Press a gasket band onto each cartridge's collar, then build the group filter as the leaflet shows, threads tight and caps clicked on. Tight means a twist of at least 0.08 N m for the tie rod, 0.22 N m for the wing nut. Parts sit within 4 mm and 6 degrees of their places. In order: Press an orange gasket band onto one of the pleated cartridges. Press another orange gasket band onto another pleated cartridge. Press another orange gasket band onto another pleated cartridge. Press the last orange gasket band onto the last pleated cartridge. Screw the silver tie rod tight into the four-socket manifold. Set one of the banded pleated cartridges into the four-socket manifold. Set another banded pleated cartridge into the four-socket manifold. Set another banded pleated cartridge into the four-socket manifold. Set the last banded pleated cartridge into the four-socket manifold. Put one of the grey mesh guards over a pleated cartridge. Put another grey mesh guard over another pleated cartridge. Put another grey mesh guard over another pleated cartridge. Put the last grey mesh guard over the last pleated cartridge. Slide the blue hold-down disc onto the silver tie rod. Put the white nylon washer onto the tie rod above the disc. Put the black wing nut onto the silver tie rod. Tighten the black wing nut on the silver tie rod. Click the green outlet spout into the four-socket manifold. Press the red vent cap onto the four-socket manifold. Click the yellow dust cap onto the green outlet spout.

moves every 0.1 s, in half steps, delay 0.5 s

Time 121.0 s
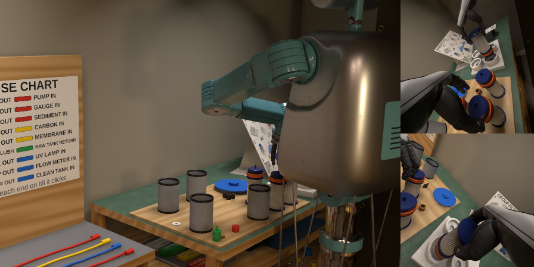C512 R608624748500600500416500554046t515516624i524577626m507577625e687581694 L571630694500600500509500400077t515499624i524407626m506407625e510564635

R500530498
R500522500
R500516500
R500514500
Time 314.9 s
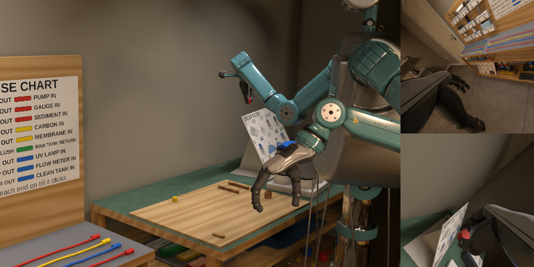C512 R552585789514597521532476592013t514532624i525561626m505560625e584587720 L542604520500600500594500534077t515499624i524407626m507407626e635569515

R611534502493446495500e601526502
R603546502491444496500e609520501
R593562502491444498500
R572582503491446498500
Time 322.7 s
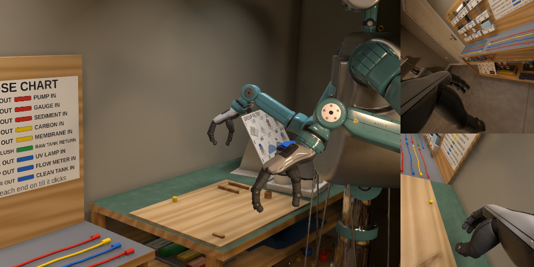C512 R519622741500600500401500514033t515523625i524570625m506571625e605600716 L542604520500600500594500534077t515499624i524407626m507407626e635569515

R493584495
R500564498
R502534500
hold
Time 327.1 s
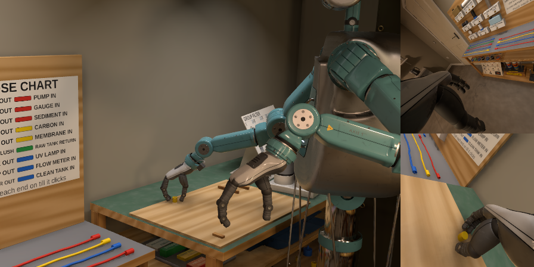C512 R479667705500600500402500518033t515523625i524570625m506571625e569593690 L523604498500600500594500534077t515499624i524407626m507407626e616569493

Rt500505500i500495500m500495500
Ri500494500m500495500
Rt500505500i500494500m500495500
Rt500505500i500494500m500495500
Rt500500499i500499500m500495500
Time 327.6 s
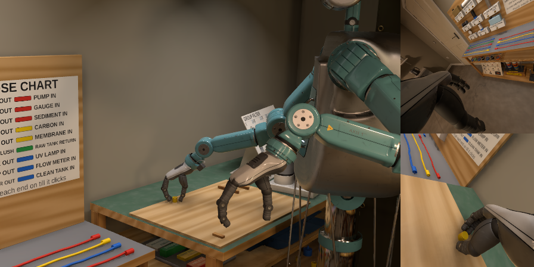C512 R479667705500600500402500518024t515527625i524566626m506567625e569593690 L523604498500600500594500534077t515499624i524407626m507407626e616569493

Rt501507498i499496499m500498499
Rt501514495i498493497m500496497
Ri499493497m500497497
Rt501513496i499492497m500496498
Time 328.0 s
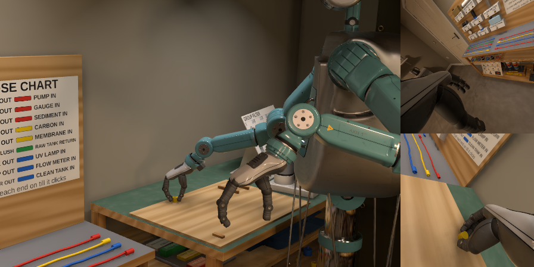C512 R479667705500600500402500518014t515532625i524560626m506561625e569593690 L523604498500600500594500534077t515499624i524407626m507407626e616569493

hold
hold
R500474500m500495498
R498444500500500498500
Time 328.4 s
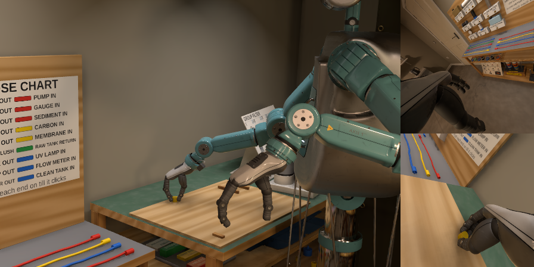C512 R479667705500600500402500518010t515534624i524559626m506558625e569593690 L523604498500600500594500534077t515499624i524407626m507407626e616569493

R498416500501500494500
R500398500502500489500t502514496i498491497m500494498
R505390505501500487500t502515495i498490497
R515392513499500488500t502517494m499493497
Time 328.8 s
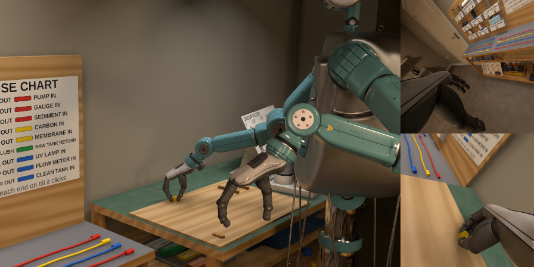C512 R479667705500600500402500518009t515535624i524559625m506558625e569593690 L523604498500600500594500534077t515499624i524407626m507407626e616569493

R537408531499500488500
R559430546501500485500i497490496
R576460559501500485500
R586484565499500488500
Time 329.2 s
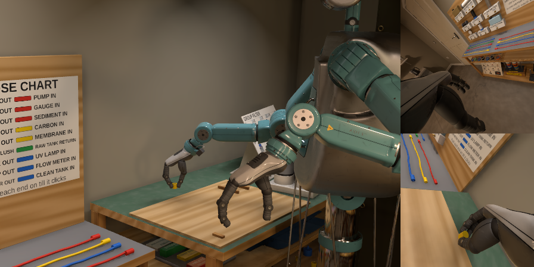C512 R479651705504600501402503518008t515535624i524558625m506558625e572594693 L523604498500600500594500534077t515499624i524407626m507407626e616569493

R591498568499502488500
R593500568499502486500
R593498568501500485500
R592496566501500487500
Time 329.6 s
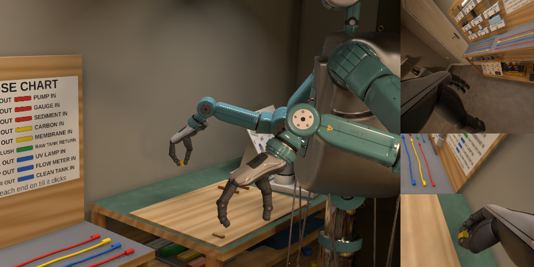C512 R484634709511599501402510518008t515535624i525558626m506558625e575593699 L523604498500600500594500534077t515499624i524407626m507407626e616569493

R594492563501500487500
R593488561499504488500t502514496m500495498
R595484561498516498500t502515495m500494497
R597482561495530507500t502517494i498489496
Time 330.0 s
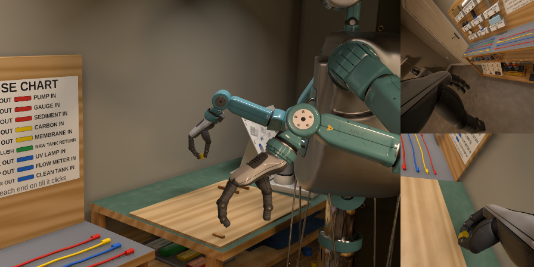C512 R505630724520598501404520519008t515535624i524559626m506558625e587594708 L523604498500600500594500534077t515499624i524407626m507407626e616569493

R599478560493538514500
R601474558493540516500
R600470554493542516500e573508470
R599466552493542516500e562508466
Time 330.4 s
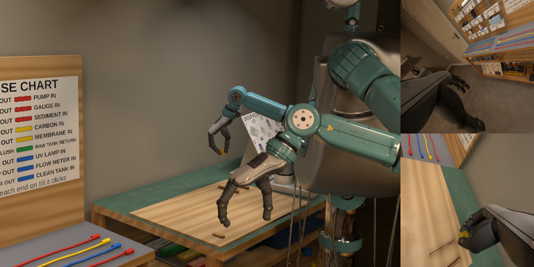C512 R525628738529596501406528520008t515535624i524558626m506558625e601591716 L523604498500600500594500534077t515499624i524407626m507407626e616569493

R599464550493542516500
R601464550495542515500
R602466547495544515500
R604470547493542516500
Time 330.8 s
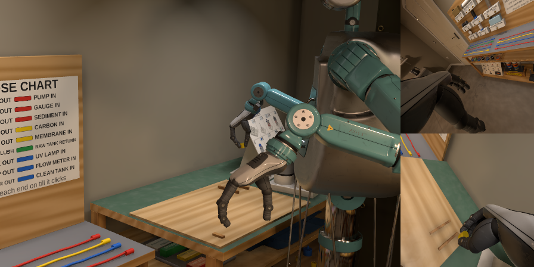C512 R545624750519598491411521541008t515535624i524558626m506558625e620592715 L523604498500600500594500534077t515499624i524407626m507407626e616569493

R606476546493540516500
R606484546495536513500
R604494545501522506500
R604504543507506496500
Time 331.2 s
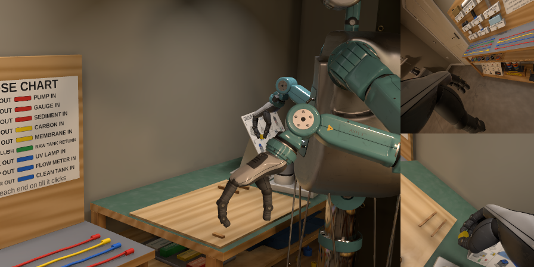C512 R565616760502599483426513566008t515535624i524558626m506558625e632593708 L523604498500600500594500534077t515499624i524407626m507407626e616569493

R603518539510498492500
R600532537510496490500
R596544536510494490500
R591554533510494492500
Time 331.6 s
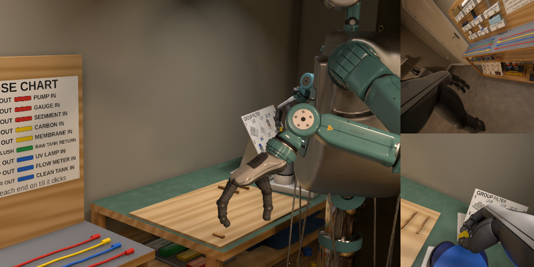C512 R587611769485597481446509584008t515535624i524558626m506558624e639593702 L523604498500600500594500534077t515499624i524407626m507407626e616569493

R582568529510496492500
R569582524512496491500
R547596516512496491500
R524602507510496492500
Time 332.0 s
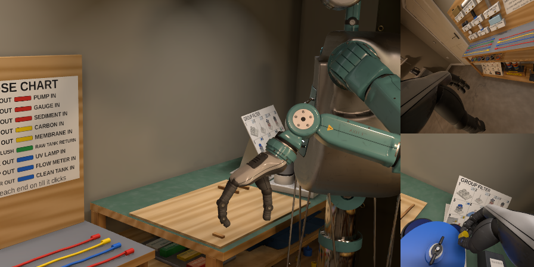C512 R609614778488598487448506585008t515535624i524558626m506558624e647590701 L523604498500600500594500534077t515499624i524407626m507407626e616569493

R509588502508496492500e474522491
R500564500507498494500
R498534500
R498512498t501514495i498490496m500496498
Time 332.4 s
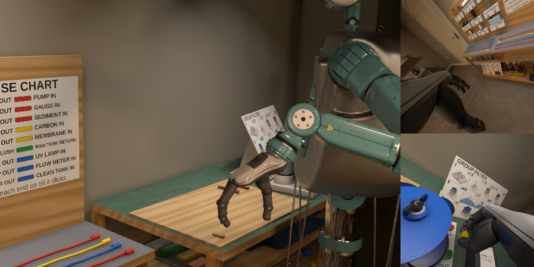C512 R626628785494600493445502583008t515535624i524558626m506558624e649589699 L523604498500600500594500534077t515499624i524407626m507407626e616569493

Rt501511497i498491497m500497499
hold
hold
Rt501512496
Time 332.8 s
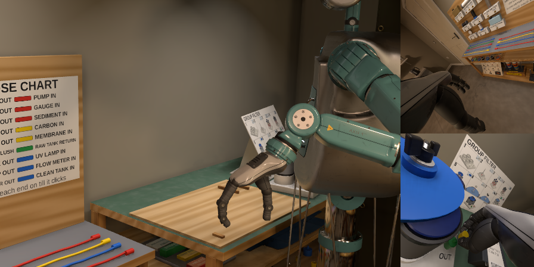C512 R630646786499600499443500582008t515535624i524558626m506558624e645592697 L523604498500600500594500534077t515499624i524407626m507407626e616569493

hold
hold
R502508498502500500500
R503518495502500502500
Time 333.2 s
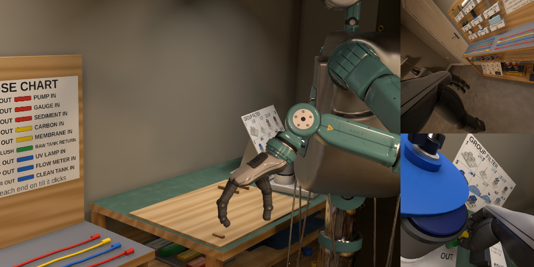C512 R630647786500600500443500582009t515534624i524558626m506558625e645593697 L523604498500600500594500534077t515499624i524407626m507407626e616569493

R502522498
R500520500
R500518500
R500518500
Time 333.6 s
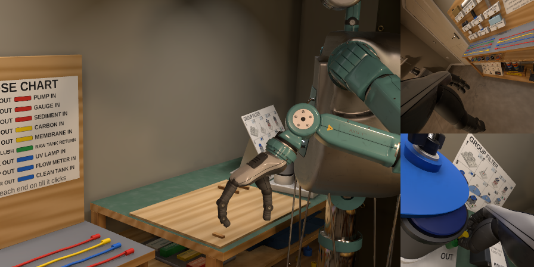C512 R629647786500600500443500582008t515535624i524558626m506558625e645593697 L523604498500600500594500534077t515499624i524407626m507407626e616569493

R500518500
R500516500
R500512500
R500512500500500500500t502514495i498490496m500496498
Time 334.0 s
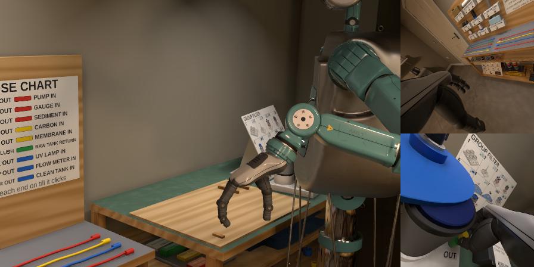C512 R630651785499600501443499582008t515535624i524558626m506558625e644594696 L523604498500600500594500534077t515499624i524407626m507407626e616569493

Rt502516495i498489496m500495498
Rt502518494
hold
hold
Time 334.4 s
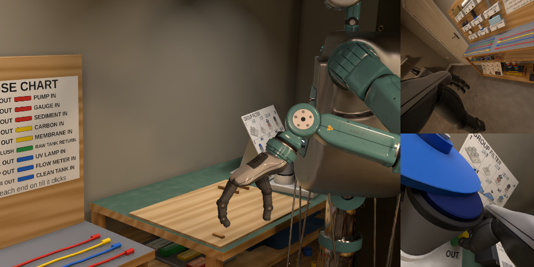C512 R630654785499600501443498582008t515535624i524558626m506558625e643594697 L523604498500600500594500534077t515499624i524407626m507407626e616569493

R500504500
R500502500t502513496i499492497m500497499
R500502500t501504499i500497499m500499500
Rt500499500i500501500m500501500
Rt500499500
Rt500498500i499502500m500502500
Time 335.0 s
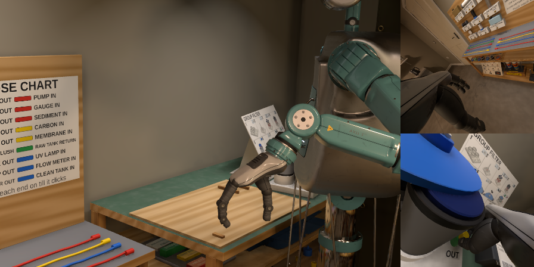C512 R630654785499600502443498582008t515534624i524557625m506557624e643594697 L523604497500600500594500534077t515499624i524407626m507407626e616569493

Rt500498500i499502500m500503500
Rt500495500i500507500m500507500
Rt500493500i500510500m500509500
Rt500495500i500507500
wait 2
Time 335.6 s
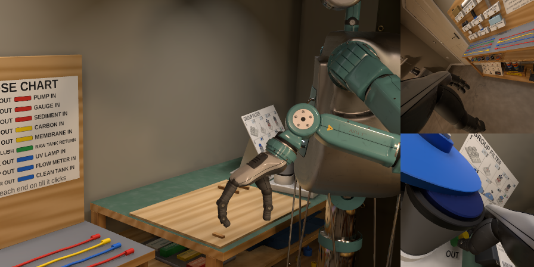C512 R630654785499600501443498582012t515532624i524559625m506559625e643594697 L523604498500600500594500534077t515499624i524407626m507407626e616569493

Rm501500501
R500496500
R500476500
R500452500
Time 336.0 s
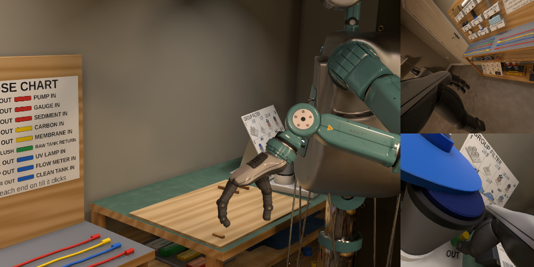C512 R630655785499600501443498582027t515526624i524568625m506567625e643594697 L523604498500600500594500534077t515499624i524407626m507407626e616569493

R499424504
R498408511
R496414517
R496434519t501497500i500502500m500503500
R496454519t501492500i500508500m500508500
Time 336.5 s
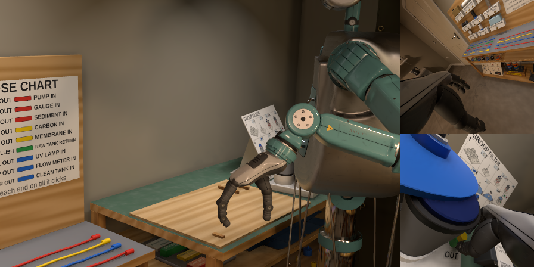C512 R630651785499600502443498582028t515525624i523569625m507568626e643594696 L523604498500600500594500534077t515499624i524407626m507407626e616569493

R496468517t500487500i500513500m500513500
R495474515t500483500i500517500m500517500
R497478515t500486500i500514500m500514500
R498480517t500491500
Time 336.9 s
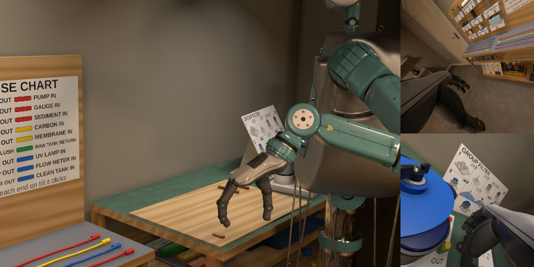C512 R629634788499600502443498582028t515525624i523569625m507568626e648591697 L523604498500600500594500534077t515499624i524407626m507407626e616569493

R498484517
R496486517
R497488515
R497490513
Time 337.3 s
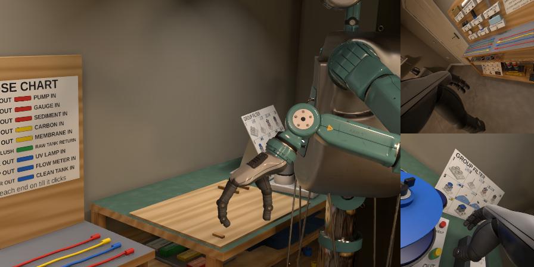C512 R628627791499600501443498582059t515510624i523584626m507584626e649588701 L523604498500600500594500534077t515499624i524407626m507407626e616569493

R496490511
R498494509
R498496509
hold
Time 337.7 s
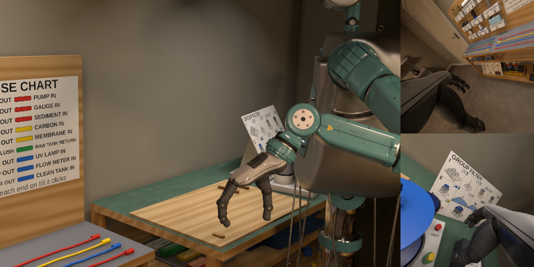C512 R628624795499600501443498582070t515504624i524590626m507589626e649586705 L523604498500600500594500534077t515499624i524407626m507407626e616569493

hold
hold
hold
hold
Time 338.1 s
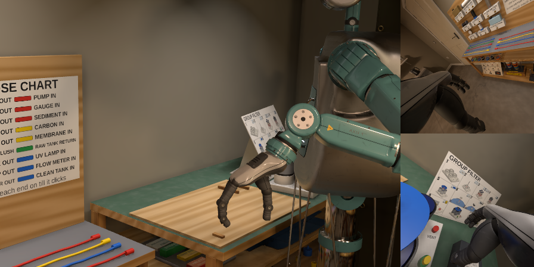C512 R627622797499600501443498582070t515504624i524590626m507589626e648584708 L523604498500600500594500534077t515499624i524407626m507407626e616569493

hold
hold
hold
hold
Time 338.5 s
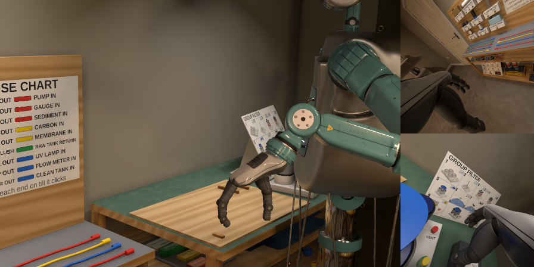C512 R627622797499600501443498582070t515504624i524590626m507589626e648584708 L523604498500600500594500534077t515499624i524407626m507407626e616569493

hold
hold
hold
hold
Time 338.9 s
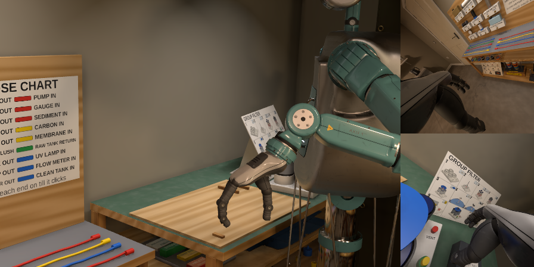C512 R627622797499600501443498582070t515504624i524590626m507589626e648584708 L523604498500600500594500534077t515499624i524407626m507407626e616569493

done
